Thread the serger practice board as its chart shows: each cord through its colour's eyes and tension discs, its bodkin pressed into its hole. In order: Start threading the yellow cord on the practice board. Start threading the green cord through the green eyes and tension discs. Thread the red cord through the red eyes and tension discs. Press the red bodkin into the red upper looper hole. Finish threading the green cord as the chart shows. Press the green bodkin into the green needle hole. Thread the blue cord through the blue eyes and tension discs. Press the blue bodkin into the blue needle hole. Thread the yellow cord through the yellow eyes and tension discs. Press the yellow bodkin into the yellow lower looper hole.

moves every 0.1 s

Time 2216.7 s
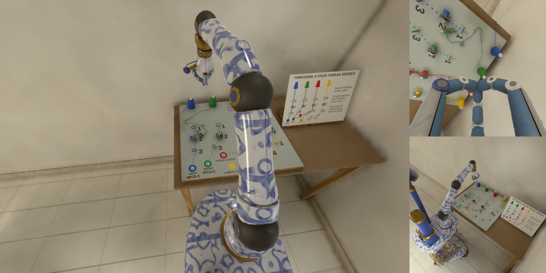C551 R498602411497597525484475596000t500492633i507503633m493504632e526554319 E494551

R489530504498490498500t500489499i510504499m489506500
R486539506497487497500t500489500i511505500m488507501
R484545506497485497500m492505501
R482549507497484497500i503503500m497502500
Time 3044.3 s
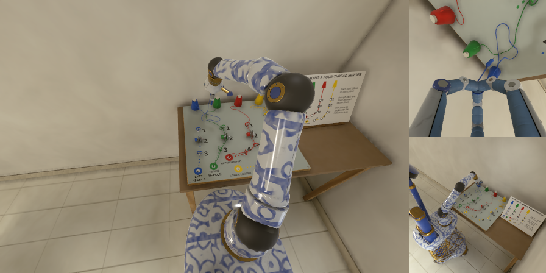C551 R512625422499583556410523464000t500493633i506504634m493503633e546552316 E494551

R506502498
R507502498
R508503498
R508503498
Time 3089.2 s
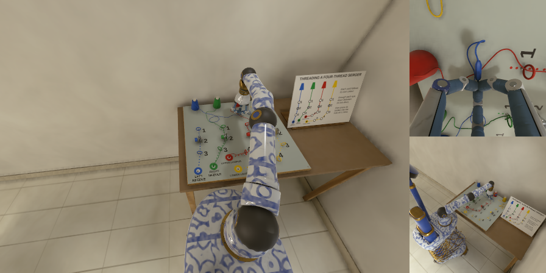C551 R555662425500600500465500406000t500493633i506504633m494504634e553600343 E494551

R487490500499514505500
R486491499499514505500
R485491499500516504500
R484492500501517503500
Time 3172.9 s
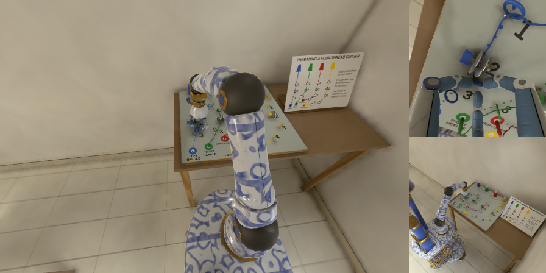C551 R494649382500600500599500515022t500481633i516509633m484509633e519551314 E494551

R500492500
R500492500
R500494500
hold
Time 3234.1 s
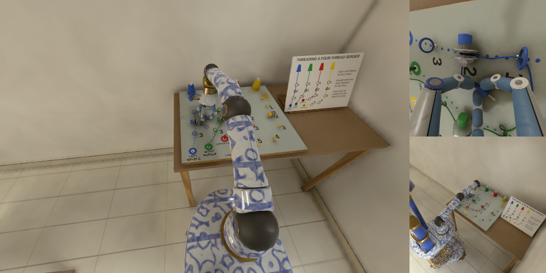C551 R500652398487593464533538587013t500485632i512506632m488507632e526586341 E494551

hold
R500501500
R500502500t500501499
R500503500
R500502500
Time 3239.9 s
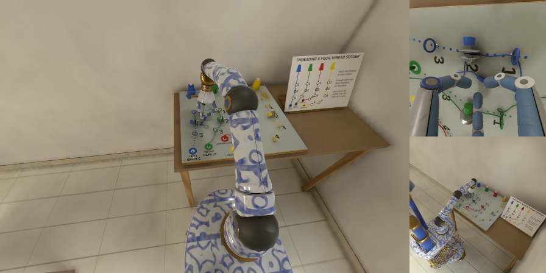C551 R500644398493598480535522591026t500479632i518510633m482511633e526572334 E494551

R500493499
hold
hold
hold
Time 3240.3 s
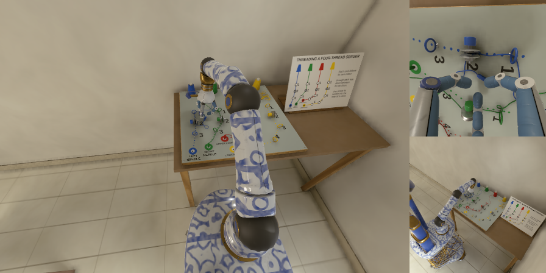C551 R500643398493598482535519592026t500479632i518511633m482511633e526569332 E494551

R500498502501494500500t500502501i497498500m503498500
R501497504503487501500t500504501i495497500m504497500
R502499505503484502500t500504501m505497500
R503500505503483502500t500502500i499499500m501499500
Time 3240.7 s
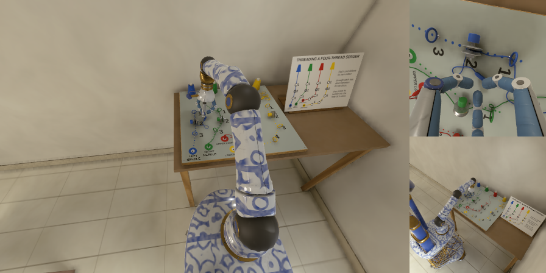C551 R501643400495599484516517597017t500483633i514508633m486508633e526569332 E494551

R502501505503483502500t500501499i497498498m503499498
R502501505503483502500t500502500i499499500m501499500e506503502
R503502505503483502500t500501499i497498498m503499499
R503502505503483502500t500501499m502499499
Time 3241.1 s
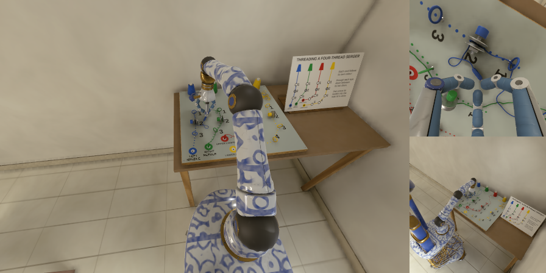C551 R502643402495599487489513599013t500485632i512507632m488507632e528570333 E494551

R502502505503483501500t500501500i500500501m500500501
R502503505503484501500i501501501m499500501
R502503505503484501500
R503502505503483501500
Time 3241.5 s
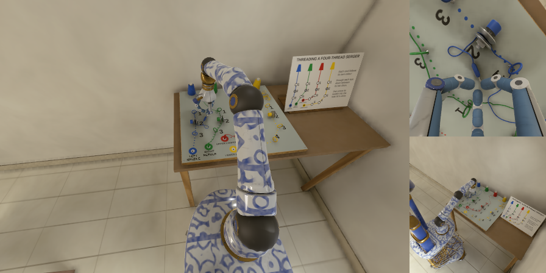C551 R503645404497599490465508593013t500486632i512507633m488507633e529571334 E494551

R502503505503483501500
R502503505503483501500
R503503505502483500500
R503502505502484500500
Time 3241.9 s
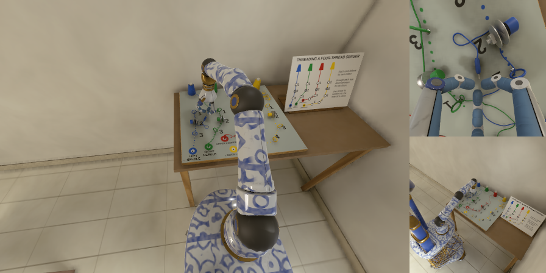C551 R504646406498600493442505581013t500486632i513508633m488507633e530572334 E494551

R501501503502490500500
hold
hold
hold
R499504500500498500500
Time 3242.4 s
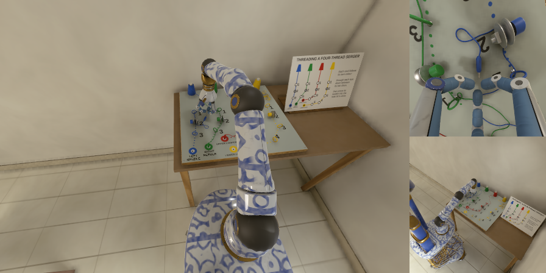C551 R504646407498600494437504578013t500486632i513508633m488507633e531572334 E494551

R498508500500496500500
R498511500500496500500
R499511500
R500510500
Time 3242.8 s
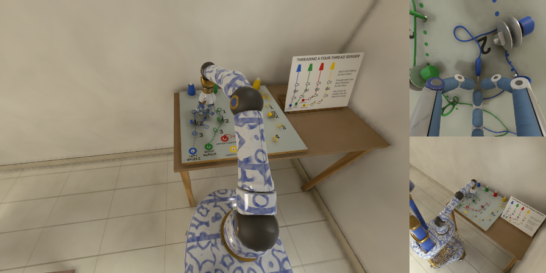C551 R504651407498600494433504574013t500486632i513508633m488507633e530574335 E494551

R500508500
R500506500
R500504500
hold
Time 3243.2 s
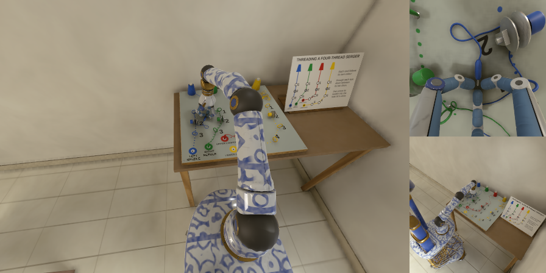C551 R504653407499600494433504574013t500486632i513508633m488507633e531574336 E494551

hold
hold
R500500499
R500501499
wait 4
R499499499m500501500
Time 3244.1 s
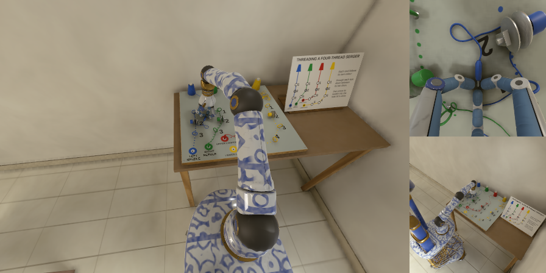C551 R504654407499600494433504574013t500486632i513508633m488507633e531574336 E494551

R499500499
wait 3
Rm499500500
hold
Rm499500501
hold
hold
R501500500
hold
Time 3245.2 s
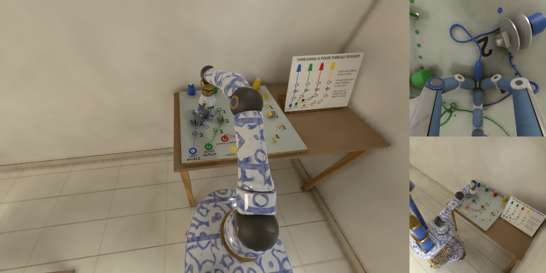C551 R504654407498600494433504574013t500486633i513508633m488507632e531574336 E494551

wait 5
Rt500505500i496497500m504497500
hold
Rt500505500i496497500m504497500
Rt500505500i495497500m504498500
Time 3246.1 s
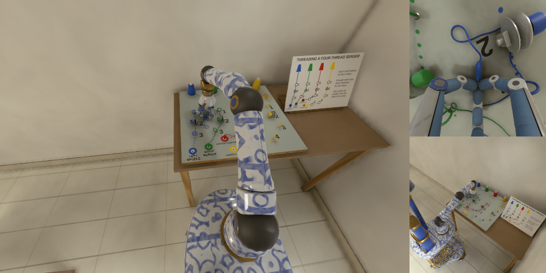C551 R504654407499600494433504574005t500490633i509505633m491505632e531574336 E494551

Rt500505500i495498500m504498500
Rt500505500i495498500m504498500
Rt500501498i498498497m502499498
Rt500502497i497497496m503498497
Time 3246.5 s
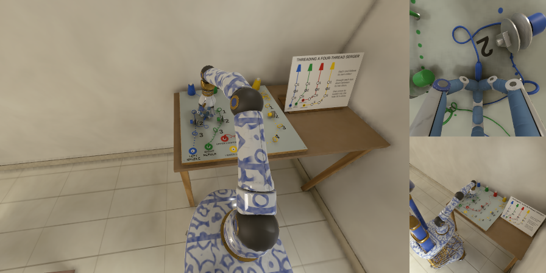C551 R504654407498600494433504574000t500493634i507505634m493504634e531574336 E494551

hold
Rt500504498i495497497m504498498
hold
hold
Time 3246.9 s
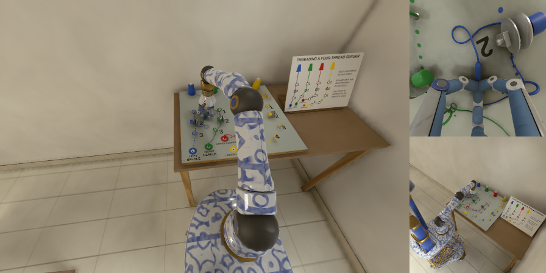C551 R504654407498600494433504574000t500492633i507504633m494504633e531574336 E494551

R500498500
R500495500
R500494500
R500494500
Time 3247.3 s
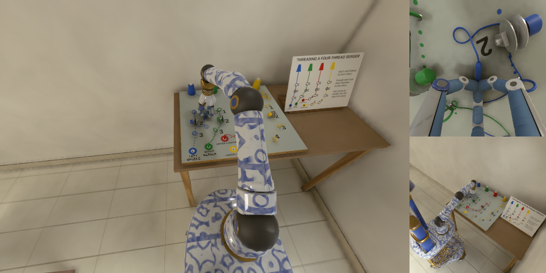C551 R504652407498600494433504574000t500493633i507505633m494504633e531573335 E494551

R500495500
R500495500
hold
hold
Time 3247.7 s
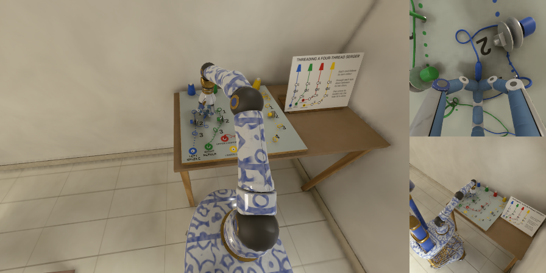C551 R504650407498600494433504574000t500493633i507505633m494504633e531573335 E494551

hold
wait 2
R501496498502500500500
R503492496504500499500
R504490495506500498500
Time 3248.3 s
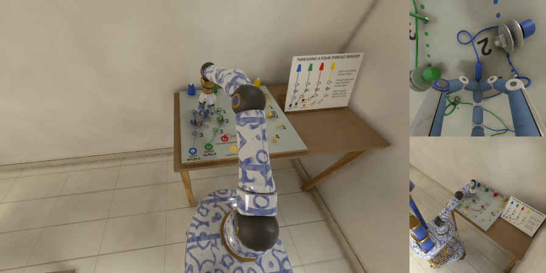C551 R504649406499600497433502574000t500493633i507505633m494504633e531570333 E494551

R503489495507500497500
R504488492508499497500
R505487490509499497500
R505486489509498498500
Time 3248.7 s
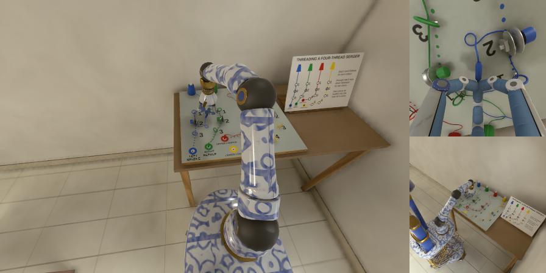C551 R506644403503600509433496574000t500493633i507505633m494504633e532559325 E494551

R504487488508497498500
R504488487508496498500
R504489486508496497500
R502491485508496497500
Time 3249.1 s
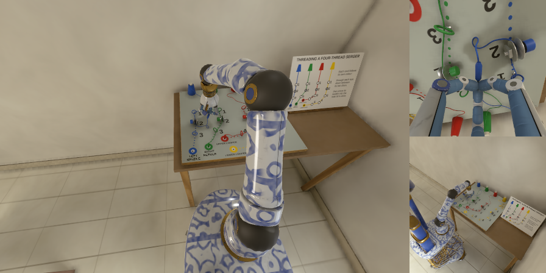C551 R508639398506597522428489569000t500493633i507505633m494504633e533549314 E494551

R499492484509495498500i496496497
R495494484509494498500
R491497485508494498500
R487500488507494499500
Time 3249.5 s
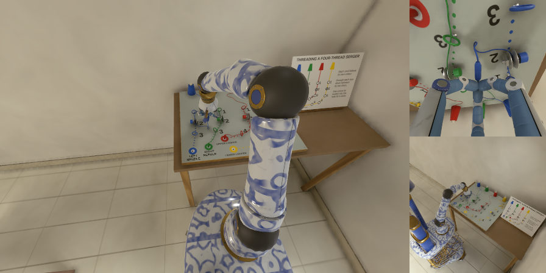C551 R506637392507593536422482560000t500493633i507504633m494504633e531542303 E494551

R485502490507494499500
R485503492506494499500
R484504494505494500500
R484504495504496500500
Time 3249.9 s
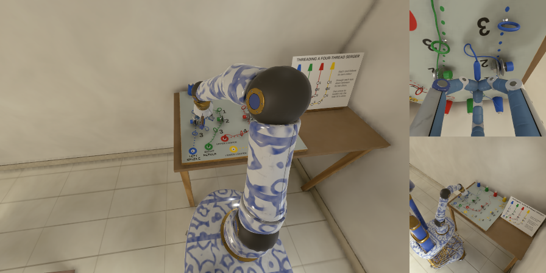C551 R499638388504589545417478551000t500493633i507504633m494504633e529540298 E494551

R484505496503497500500
R485506497502497500500
R487505498502497500500
R489504498
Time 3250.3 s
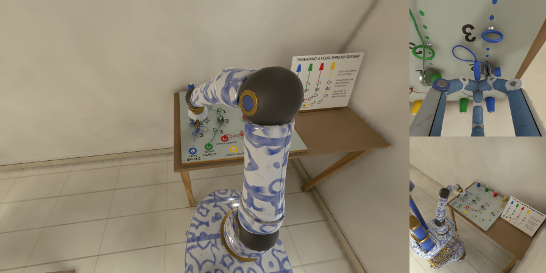C551 R493640387502588548415476547000t500493633i507504633m494504633e526540298 E494551

R490504498
R491503499
R493502499e501502504
Re502501503
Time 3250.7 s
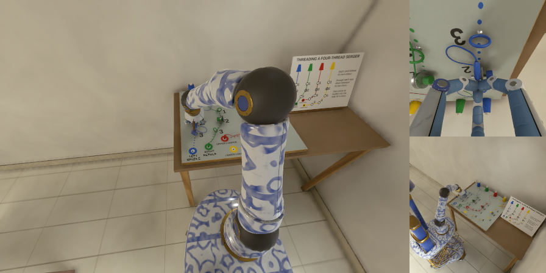C551 R489641387502587549415476546000t500493633i507504633m494504633e525541300 E494551

hold
R499500500
hold
hold
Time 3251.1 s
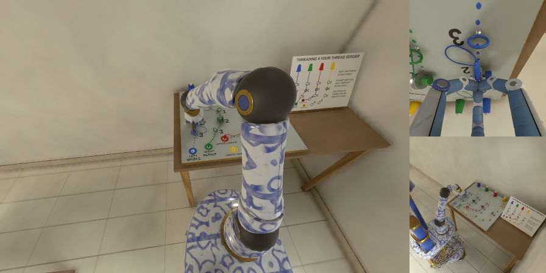C551 R489642387502587549415476546000t500493633i507504633m494504633e525541300 E494551

hold
R500500499499501500500
R500501497498503500500
R500502496498505500500
R500502496498505500500
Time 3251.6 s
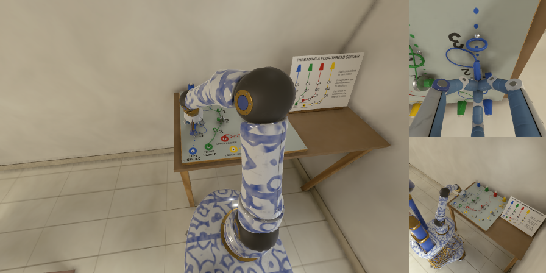C551 R489642386504588547417477550000t500493633i507504633m494504633e524542301 E494551

R500502496498503500500
R500502496498501500500
R500502495498500500500
R500502495
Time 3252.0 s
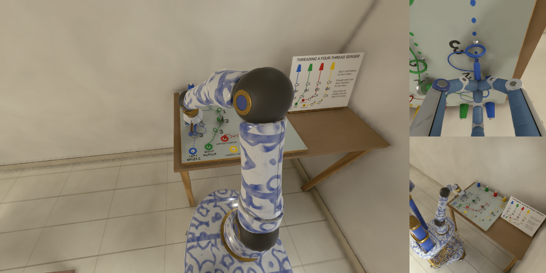C551 R488643384505590544418478553000t500493633i507504633m494504633e524542301 E494551

R500502495499500500500
R500503495498500500500
R500503495498500501500
R500502495498500501500
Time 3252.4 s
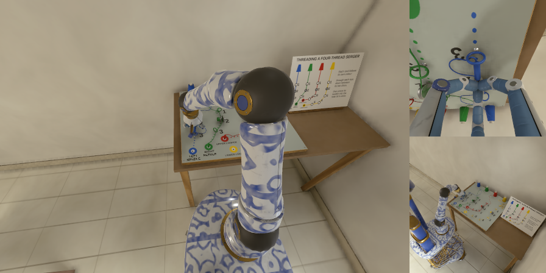C551 R488645381504591542418479554000t500493633i507504633m494504633e524542300 E494551

R500502495497500500500
R500503495497500500500
R499503496497500500500
R499503496497500500500
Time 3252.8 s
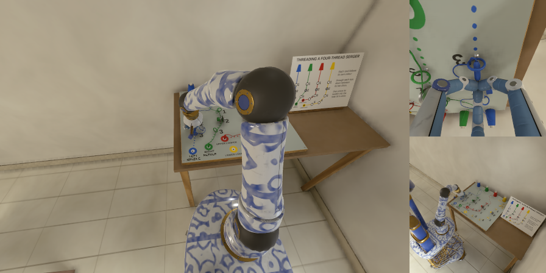C551 R488646379504592538418481554000t500493633i507504633m494504633e525542301 E494551

R500503496496500501500
R501502495496500501500
R500502496496500500500
R499503496496500500500i495498497
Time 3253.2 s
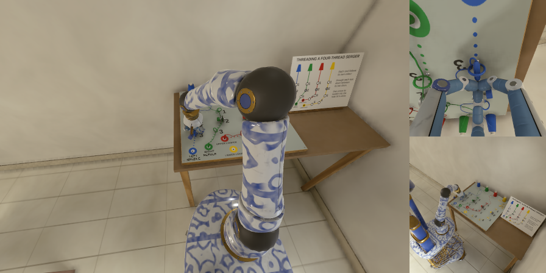C551 R488647377504594533418484555000t500493633i507504633m494504633e525542302 E494551

R500503497497500500500
R501502497497500501500
R500502497
R500502498498500500500
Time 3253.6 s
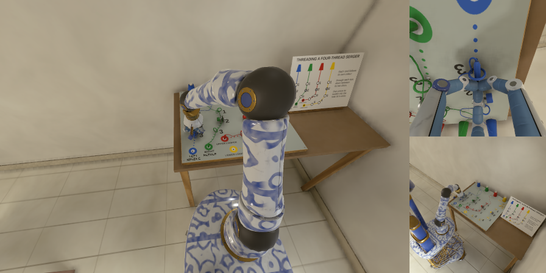C551 R488648375503596529419485556000t500493633i507504633m494504633e526543303 E494551

R500502499498500500500
R500502499
R500502499499500500500
hold
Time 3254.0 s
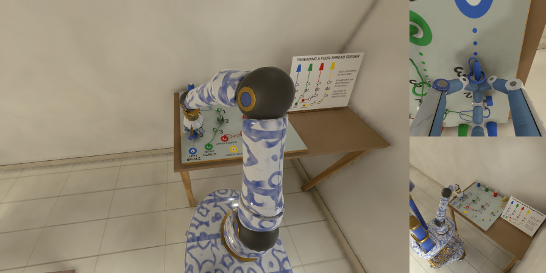C551 R488649375503596527419487556000t500493633i507504633m494504633e526543304 E494551

R500501500
hold
hold
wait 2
R500500499500499500500
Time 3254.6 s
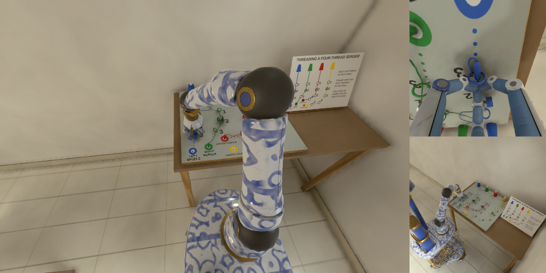C551 R488650375503596527418487556000t500493633i507504633m494504633e526543304 E494551

R500500499500497500500
R500499499501497500500
R500500499501497500500
R500500499501497500500
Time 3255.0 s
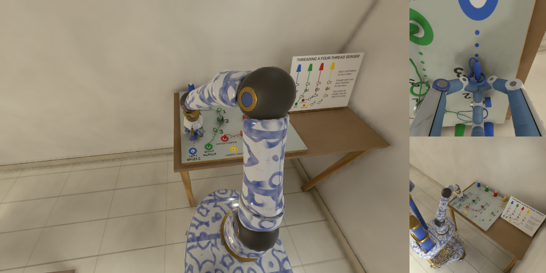C551 R488650374502596528416486552000t500493633i507504633m494504633e527543304 E494551

R500500499501497500500i496498497m503498498
hold
hold
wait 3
R500499500501500500500
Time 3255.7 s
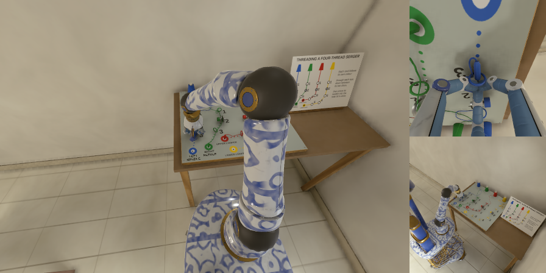C551 R488650374501596528415486550000t500493633i507504633m494504633e527543303 E494551

R500499499502500500500
R500499499503500500500
R500500500503500500500
R499500500503500500500
